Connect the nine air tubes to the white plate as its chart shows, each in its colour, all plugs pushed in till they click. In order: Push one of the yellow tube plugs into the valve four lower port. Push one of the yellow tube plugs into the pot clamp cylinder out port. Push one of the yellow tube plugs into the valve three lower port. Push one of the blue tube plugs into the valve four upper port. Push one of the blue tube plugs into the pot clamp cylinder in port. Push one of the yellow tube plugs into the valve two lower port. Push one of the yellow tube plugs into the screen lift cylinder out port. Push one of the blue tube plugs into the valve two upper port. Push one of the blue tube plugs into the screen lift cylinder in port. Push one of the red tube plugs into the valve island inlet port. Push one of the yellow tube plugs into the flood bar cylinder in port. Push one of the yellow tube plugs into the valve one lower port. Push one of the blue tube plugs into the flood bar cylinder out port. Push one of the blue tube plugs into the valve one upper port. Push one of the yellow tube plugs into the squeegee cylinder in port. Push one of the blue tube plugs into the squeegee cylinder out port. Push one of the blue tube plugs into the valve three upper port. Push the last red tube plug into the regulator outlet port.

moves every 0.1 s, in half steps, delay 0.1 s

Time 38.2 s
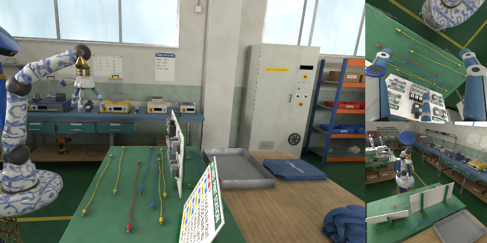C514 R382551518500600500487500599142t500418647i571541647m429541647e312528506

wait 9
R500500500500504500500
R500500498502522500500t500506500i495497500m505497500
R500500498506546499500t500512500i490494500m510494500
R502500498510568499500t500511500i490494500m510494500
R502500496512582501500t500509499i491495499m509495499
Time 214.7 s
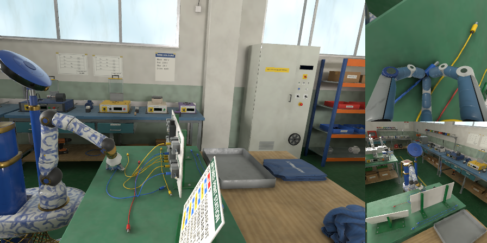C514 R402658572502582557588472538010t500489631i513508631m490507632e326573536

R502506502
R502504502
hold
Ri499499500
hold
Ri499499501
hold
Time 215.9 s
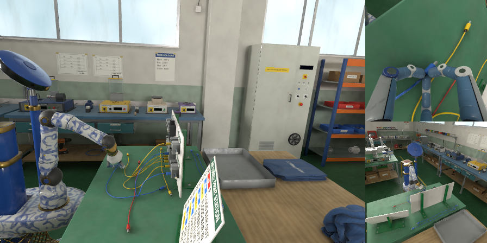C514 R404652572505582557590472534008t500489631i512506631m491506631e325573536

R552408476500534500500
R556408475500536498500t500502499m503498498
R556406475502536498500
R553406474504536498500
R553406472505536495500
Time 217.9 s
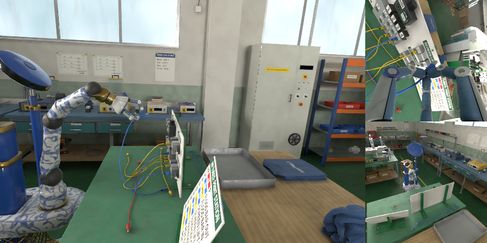C514 R449558520586548518544451425006t500490632i511506630m491506632e332574532

R508412433506528467500
R502412433504528465500
R497412436502528464500
R493412440500526462500
R492426451498522466500
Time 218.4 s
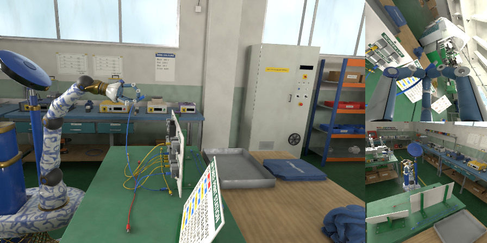C514 R450534502598520497508447416006t500490632i510506630m491506632e333574531

R491440461499518472500
R491452471497514476500
R491456471497514478500
R487446461497516474500
R482432450496518466500m502498499
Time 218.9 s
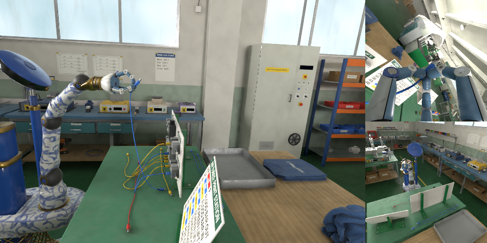C514 R448518492598497482483447417006t500490632i510506630m491506632e331574531

R479428440494520464500
R476434434494522466500
R476454428497522474500m503497498
R475476424498524484500
R476492430499522492500
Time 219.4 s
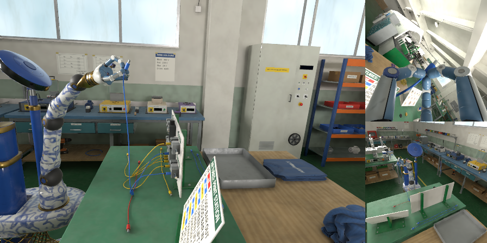C514 R442502475589471465455452425006t500490632i510506630m491506632e334574529

R480502446500518496500i499500500
R488504469500512498500t500502499m502498498
R497502488i500500501m502498499
hold
hold
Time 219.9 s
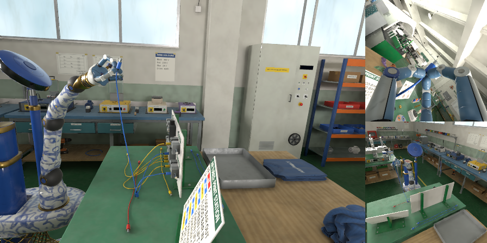C514 R438502465584469456446453430006t500490632i510506631m491506632e334575528

hold
hold
hold
hold
hold
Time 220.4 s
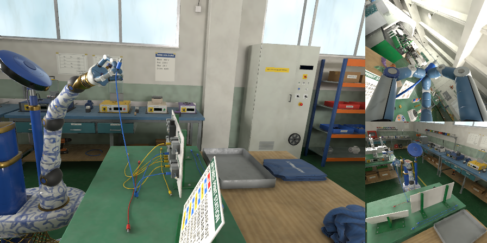C514 R438502465584469456446453430006t500490632i510506631m491506632e334575528

hold
R512500515500494502500
R524498529500488502500
R531498539500482500500
R531498543500480500500
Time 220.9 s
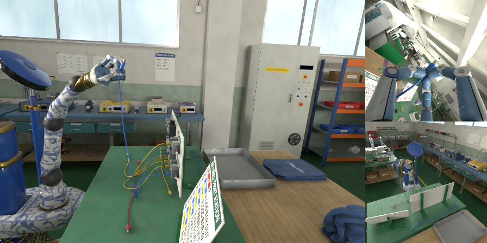C514 R442502469587470460450452427006t500490632i510506631m491506632e335575528

R533496544500480500500
R536496546500480498500
R535500544500480496500
R531496543497480494500
R529492543497478490500
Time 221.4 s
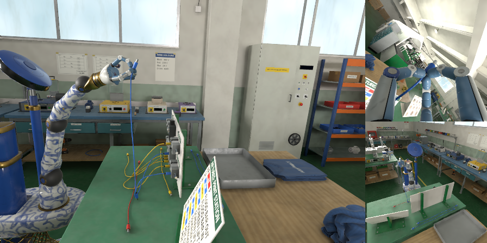C514 R450502481592468477463453420006t500490632i510506631m491506632e339576526

R520486536497480488500
R496478519497486488500
R480472500499492490500
R470472487499496492500
R470478481499500494500
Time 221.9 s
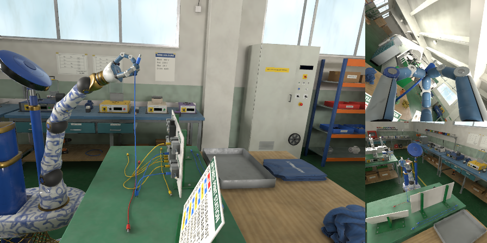C514 R451497487591460488469455416006t500490632i510506631m491506633e341577524

R465482472500504496500
R463484462500506496500
R467490456500506498500
R470498453500508502500
R472504451500510504500
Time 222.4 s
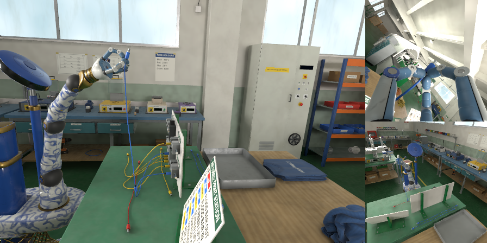C514 R442493477589457486465455418006t500490632i510506631m491506633e339576522

R474506451500512504500
R476506450500512502500
R479504456500510502500
R485502472502506502500
hold
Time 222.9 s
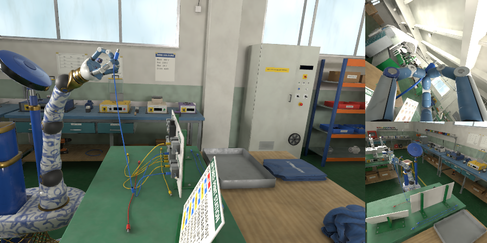C514 R435494464588459477459454421006t500490632i510506631m491506633e337576520

R500500500500502500500
hold
hold
hold
hold
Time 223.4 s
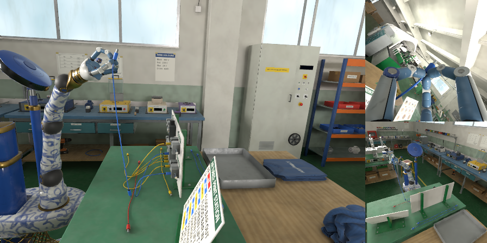C514 R435495464588459476458454421006t500490632i510506631m491506633e337576520

hold
hold
hold
hold
hold
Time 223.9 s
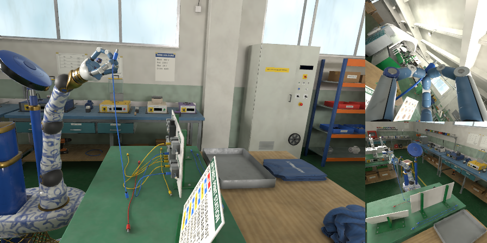C514 R435495464588459476458454421006t500490632i510506631m491506633e337576520

hold
hold
hold
hold
hold
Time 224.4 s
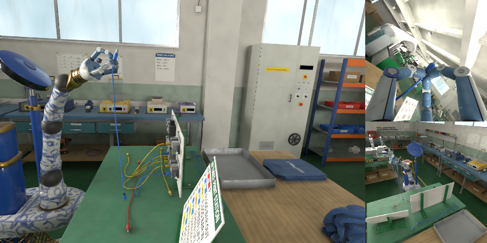C514 R435495464588459476458454421006t500490632i510506631m491506633e337576520

hold
hold
hold
hold
hold
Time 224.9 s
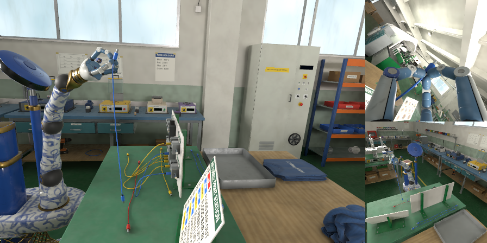C514 R435495464588459476458454421006t500490632i510506631m491506633e337576520

hold
hold
hold
hold
hold
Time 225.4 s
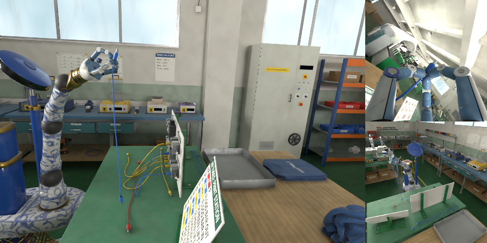C514 R435495464588459476458454421006t500490632i510506631m491506633e337576520

hold
hold
hold
hold
hold
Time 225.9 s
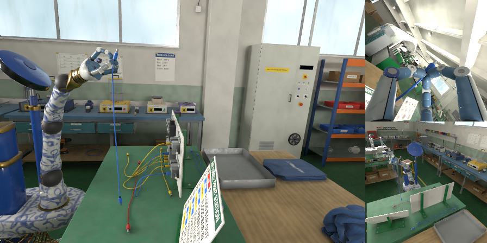C514 R435495464588459476458454421006t500490632i510506631m491506633e337576520

hold
hold
hold
hold
hold
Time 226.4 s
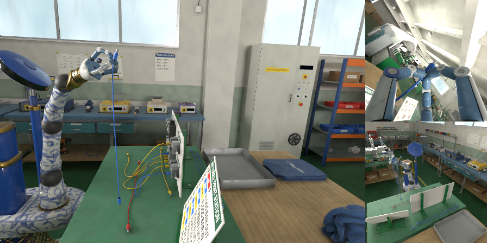C514 R435495464588459476458454421006t500490632i510506631m491506633e337576520

hold
hold
hold
hold
hold
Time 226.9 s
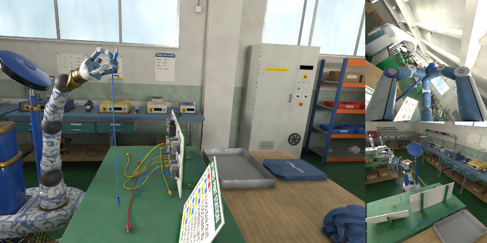C514 R435495464588459476458454421006t500490632i510506631m491506633e337576520

hold
hold
hold
hold
hold
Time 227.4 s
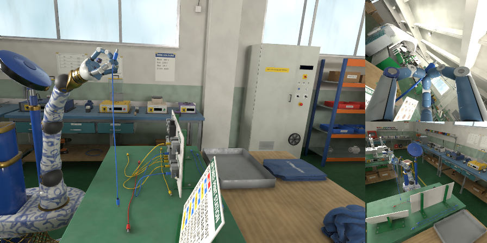C514 R435495464588459476458454421006t500490632i510506631m491506633e337576520

hold
hold
hold
hold
hold
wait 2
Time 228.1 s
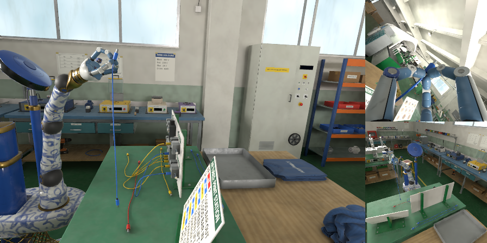C514 R435495464588459476458454421006t500490632i510506631m491506633e337576520

hold
R507526493501498506500
R515554494504498514500
R519566526507496525500
R521562562508494533500
R516550571506494532500t500503499i499500499m503497498
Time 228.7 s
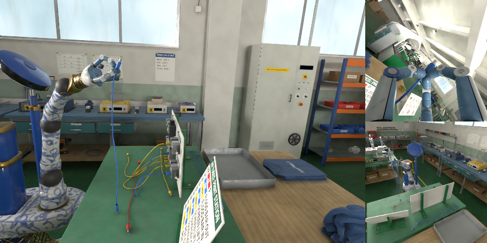C514 R438504465592469477464453420006t500490632i510506631m491506633e334575523

R513536559505496526500i498499499
R510528553505494522500
R510526553505494522500m504497497
R512536565505494526500t500503498
R518548583505492530500
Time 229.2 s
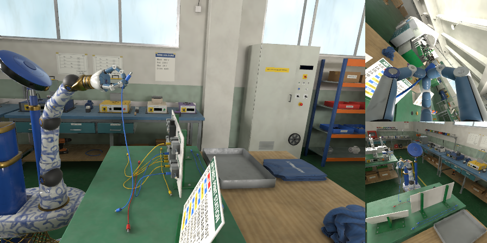C514 R442515482598491481479450416005t500490633i509505631m491506633e330574529

R519556592506490532500
R518560588504492534500
R518564586504492534500
R518564583504492532500
R514552565503492526500
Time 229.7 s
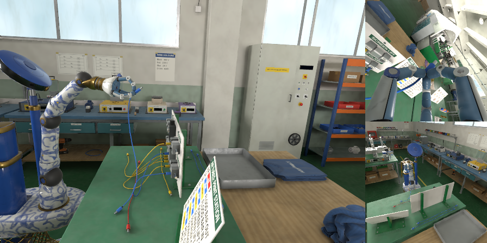C514 R447531505597520488499450413005t500490633i509505631m491506633e329573532

R512540549502494520500
R511540545502496518500
R510544551502494518500m503497498
R511558563501492522500
R515574575501492526500
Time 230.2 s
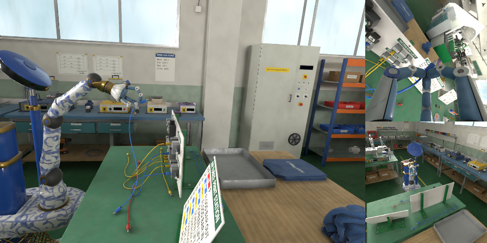C514 R450544520592538493513453413005t500490633i509505631m491506633e331574534

R517584581503492526500
R515590579503494524500
R511596575502494520500m504497497
R509600574502494518500
R508604568502496514500
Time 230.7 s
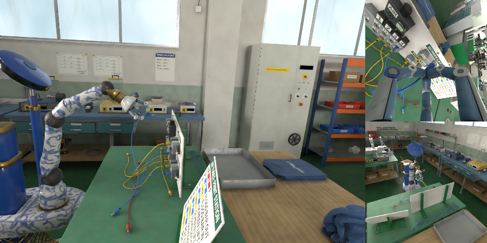C514 R453567541583556499528458413005t500490633i509505631m491506633e332574536

R510610567499498512500
R508612568499498512500
R510610567499496512500
R512608567501496510500
R514608569501498510500
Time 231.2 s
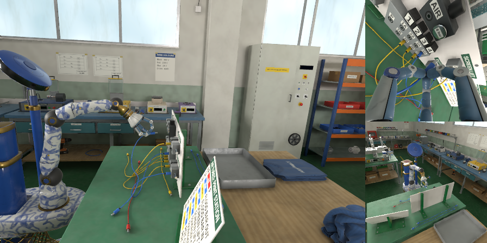C514 R455596559576565501534462414005t500490633i509505631m491506633e331574538

R518602564501498510500
R525592560501496510500
R533564540
R539536522500500504500
R529516511500500502500
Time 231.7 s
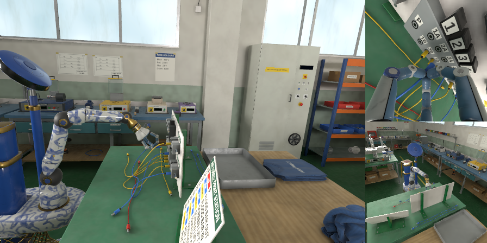C514 R461621575570571503539465415005t500490633i509505631m491506633e342576542

R519508506m503497497
hold
R504500500
Rm503497498
hold
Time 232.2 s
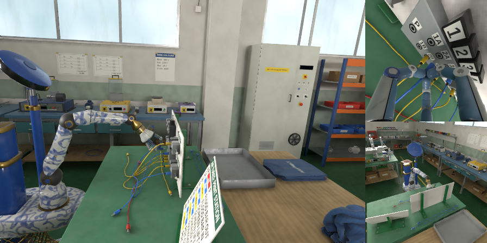C514 R466624576569572503539465415005t500490633i509505631m491506633e347578543

hold
hold
hold
hold
R508496501500494500500
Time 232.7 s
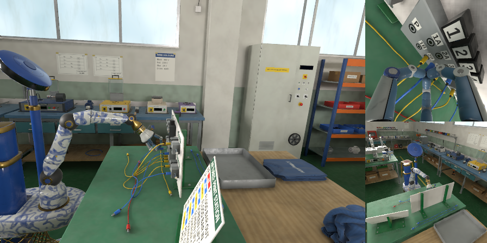C514 R466624576569572503539465415005t500490633i509505631m491506633e347578543

R518494502500490500500
R520500500
R516506498
R514504500
R512498501
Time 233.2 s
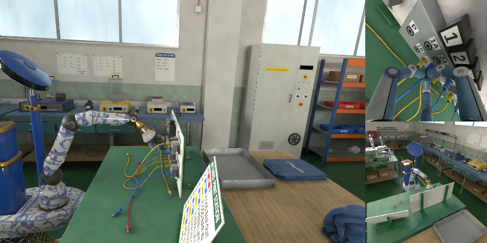C514 R470624577569572506543466417005t500490633i509505631m491506633e350579542

R508498501
hold
Rm504497497
hold
hold
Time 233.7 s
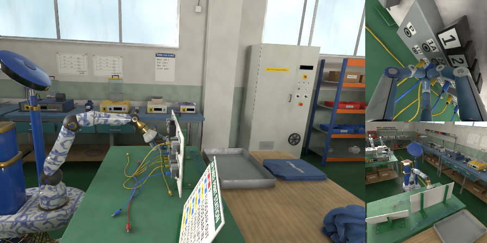C514 R471624577569572506543466417005t500490633i509505630m491506633e352580543

hold
hold
hold
hold
hold
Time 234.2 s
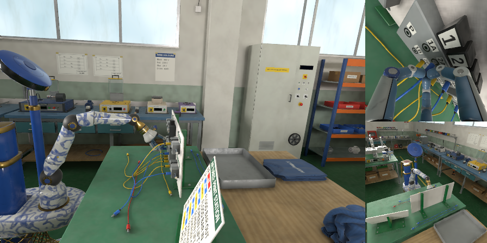C514 R471624577569572506543466417005t500490633i509505630m491506633e352580543

R512500501
R520502502
R522504501
R522502501
R522504501
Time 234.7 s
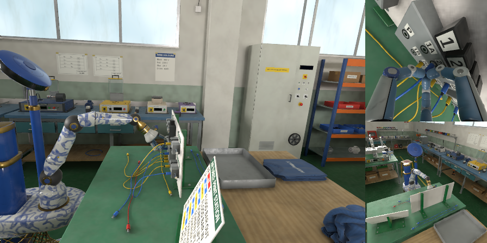C514 R473624577569572506543466417005t500489632i509505630m490505633e354581543

R516504500
hold
R514504500
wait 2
R506502499t500503499i501500500m505498498
R500502498t500498500i504502501m500501499
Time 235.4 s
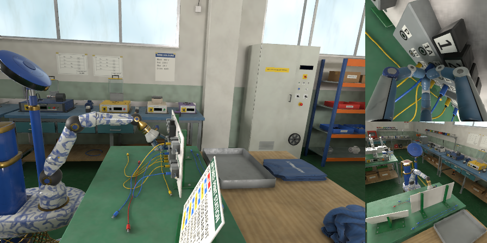C514 R474624577569572506543466417006t500489632i509505630m489506632e355581543

R496502498t500492501i508505502m494504500
R494500497t500490500i509505502m492505500
R492498499t500491501
R492500499t500496500
hold
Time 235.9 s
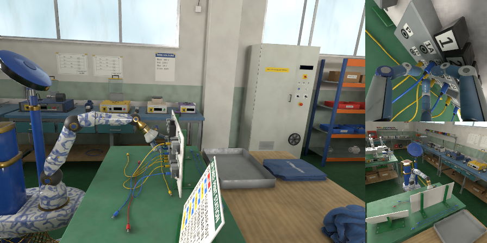C514 R473624577569572506543466417024t500480633i517510632m483510632e353580543

hold
hold
hold
R475486497502504504500
R449470492505512507500
R422460483510526515500
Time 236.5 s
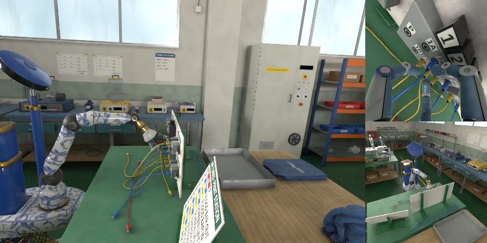C514 R469622576568573505541467415026t500479633i518510632m482511632e351580543

R408464470515538522500
R413482442517546524500
R429502412515552526500
R450520395511552525500
R461528388509550523500
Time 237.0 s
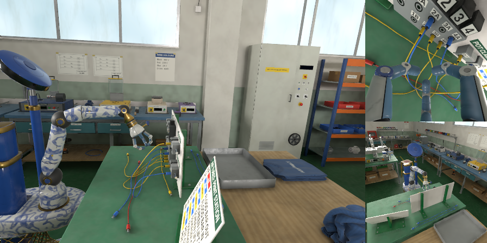C514 R448618561553585492511484402026t500479633i518510632m482511632e338575541

R465532385506550519500
R467534387504550518500
R467532387502550516500
R466534383500552514500
R469532387497552512500
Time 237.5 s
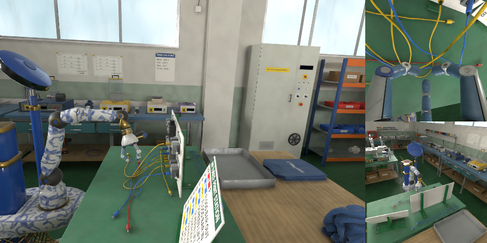C514 R438626531532592478468488406026t500479633i518510632m482511632e336575537

R469534387495552511500
R469534387493552509500
R467532387491550507500
R467534387489550507500
R469534389487550506500e530510478
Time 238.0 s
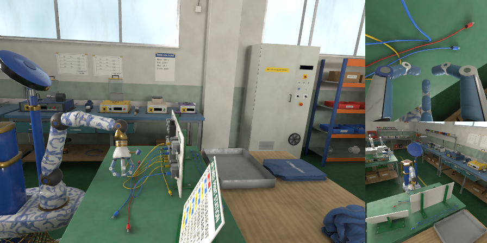C514 R429635500510592463430480431026t500479633i518510632m482511632e340576534

R473534388484550502500
R479536390482550500500
R505544409480548500500
R532548430480544498500
R547542458484530498500
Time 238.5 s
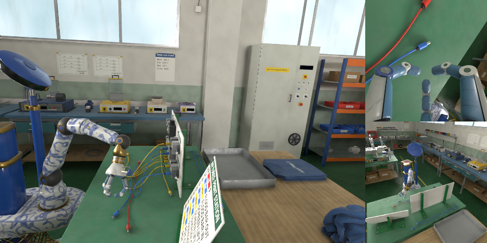C514 R425646472489586450408472473026t500479633i518510632m482511632e352580529

R547530485488518499500
R536518498492508499500
R522510501496504498500
R508504499
hold
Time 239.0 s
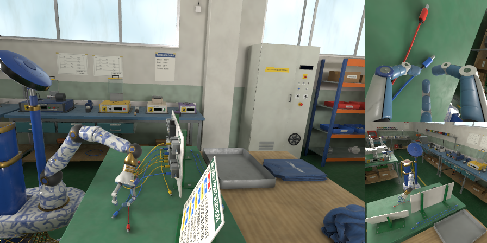C514 R433652468482582446405471488026t500479633i518510632m482511632e367589527

R500500500
hold
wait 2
R499516490500496500500
R498530480500492500500t500501500i499500500
R496532482500492500500m501499500
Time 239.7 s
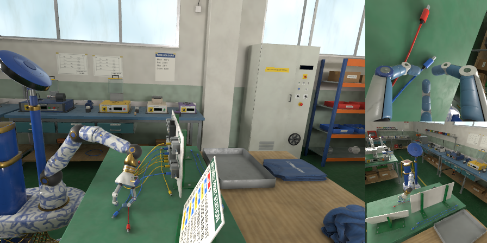C514 R434652468483582446405472487026t500479633i518510632m482511632e367589527

R497526490
R500516496
hold
hold
Rt500502501i498499500m501498500
